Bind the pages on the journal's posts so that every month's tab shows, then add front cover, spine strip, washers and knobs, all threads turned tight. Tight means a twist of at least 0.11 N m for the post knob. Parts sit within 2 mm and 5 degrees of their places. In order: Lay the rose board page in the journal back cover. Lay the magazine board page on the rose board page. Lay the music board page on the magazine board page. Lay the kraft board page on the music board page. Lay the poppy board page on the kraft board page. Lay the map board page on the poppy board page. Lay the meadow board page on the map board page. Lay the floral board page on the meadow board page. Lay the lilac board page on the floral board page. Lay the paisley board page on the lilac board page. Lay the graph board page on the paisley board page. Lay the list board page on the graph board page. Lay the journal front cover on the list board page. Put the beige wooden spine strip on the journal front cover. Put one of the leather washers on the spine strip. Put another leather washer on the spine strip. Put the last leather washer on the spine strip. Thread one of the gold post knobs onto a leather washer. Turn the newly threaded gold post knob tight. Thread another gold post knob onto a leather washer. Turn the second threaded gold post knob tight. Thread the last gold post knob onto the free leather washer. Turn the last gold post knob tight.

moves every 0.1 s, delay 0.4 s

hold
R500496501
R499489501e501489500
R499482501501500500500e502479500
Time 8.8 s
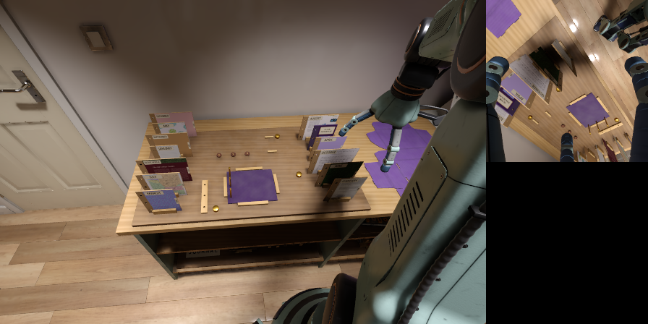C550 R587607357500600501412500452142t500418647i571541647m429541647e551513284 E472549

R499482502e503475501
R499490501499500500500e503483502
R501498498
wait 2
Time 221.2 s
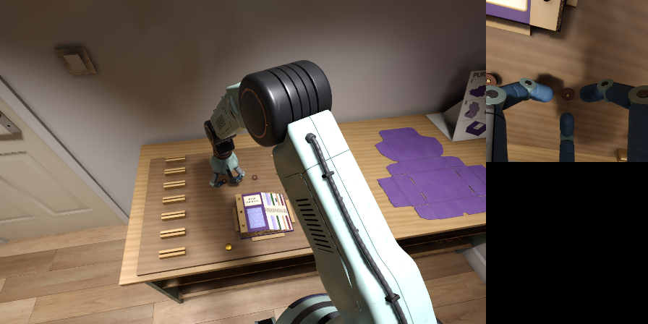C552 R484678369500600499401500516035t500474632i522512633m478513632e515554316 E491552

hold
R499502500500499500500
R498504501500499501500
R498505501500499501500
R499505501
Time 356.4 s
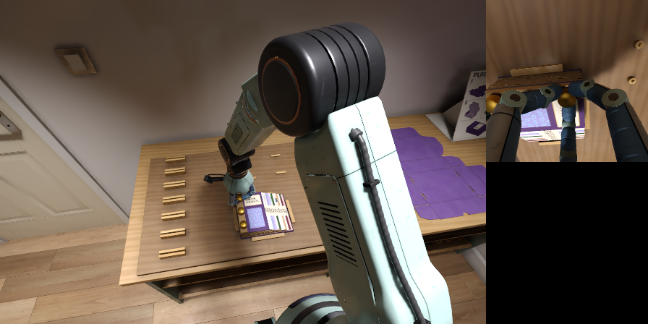C552 R497672346501600500544500590014t500485646i514502645m487510646e522537305 E491552

Rt500506497i491499496m508492495
Rt500499500i501500500m500501500
Rt500497500i502501500m498501500
Rt500496500i503502500m496502500
Rt500487500i511509500m489506499
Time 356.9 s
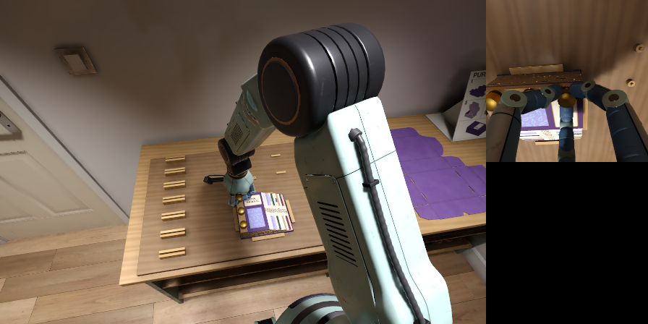C552 R497672346501600500542500591015t500485646i514504646m485508647e522537305 E491552

Rt500481501i519516500m483510500
Ri515513500m486508500
Rt500491500i508507500
hold
Rm499500500
R500489500
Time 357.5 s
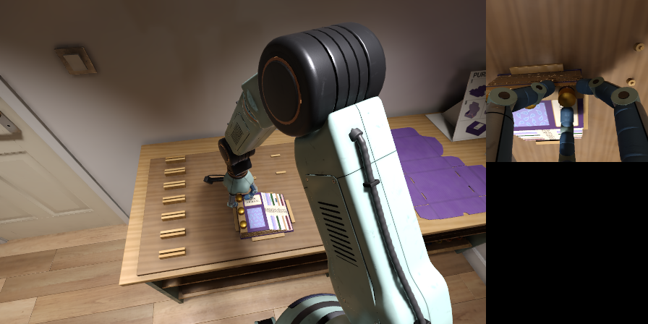C552 R497672346501600500543500590041t500471646i525512646m475515646e522537305 E491552

R500474500
R505465498
R512464496
R524470492
R537481487
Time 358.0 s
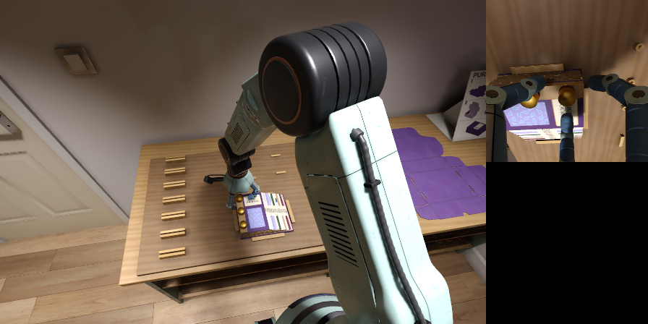C552 R497671346501600500543500590060t500462646i533518646m467519647e522536304 E491552

R543489485
R545492484
R546493483
R546494483
R546494484
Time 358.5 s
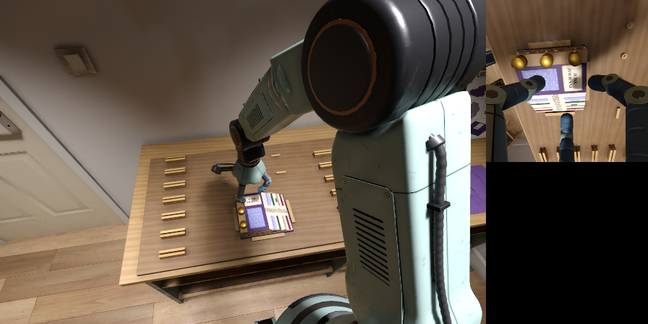C552 R507655343500600500543500590060t500462646i533518646m467519647e532525294 E491552

R546494484
R546494483
R545494484
R545494484
R544495484
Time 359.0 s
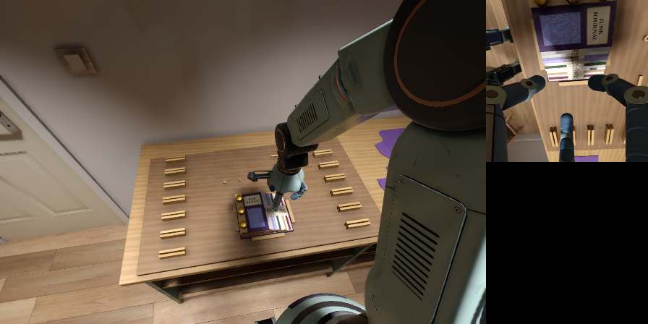C552 R532651334500600500543500590060t500462646i533518646m467519647e544517285 E491552

R538495487
R529496490
R518498494
hold
hold
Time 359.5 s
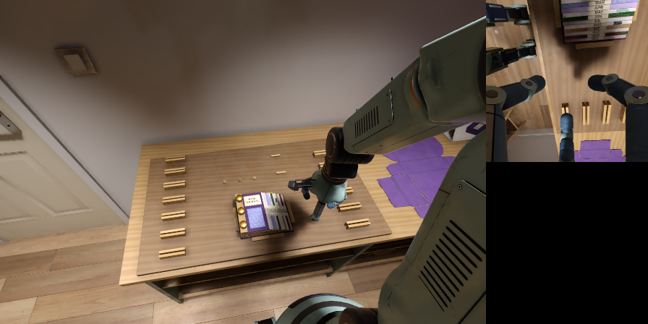C552 R557648325500600500543500590060t500462646i533518646m467519647e553513276 E491552

hold
hold
hold
hold
hold
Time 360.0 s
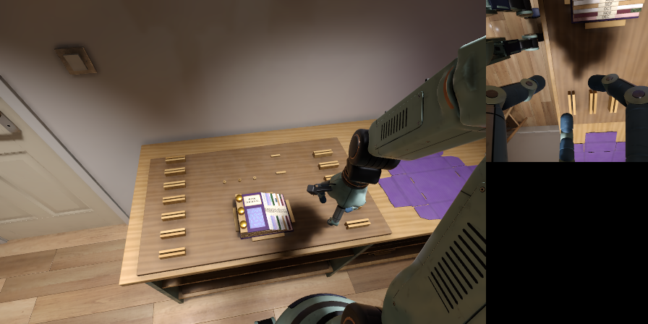C552 R565647323501600500543500590060t500462646i533518646m467519647e556513274 E491552

hold
hold
hold
hold
hold
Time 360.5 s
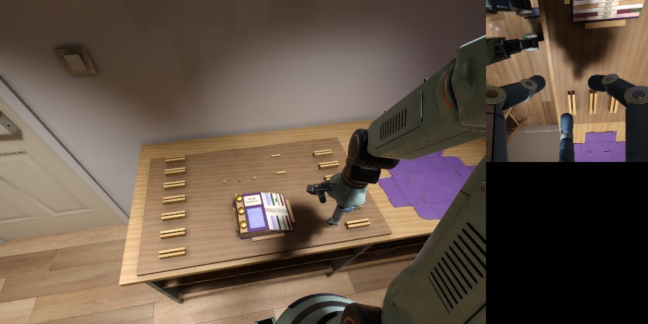C552 R565647323501600500543500590060t500462646i533518646m467519647e556513274 E491552

hold
hold
hold
hold
hold
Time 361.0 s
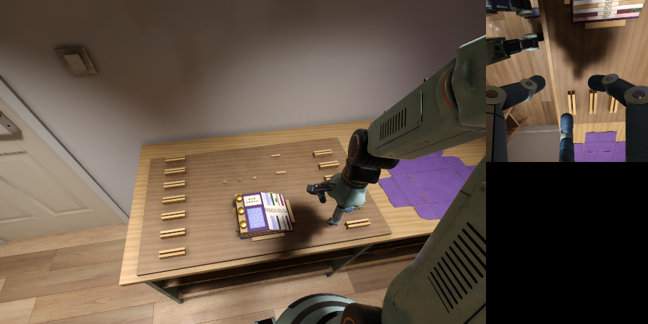C552 R565647323501600500543500590060t500462646i533518646m467519647e556513274 E491552

done
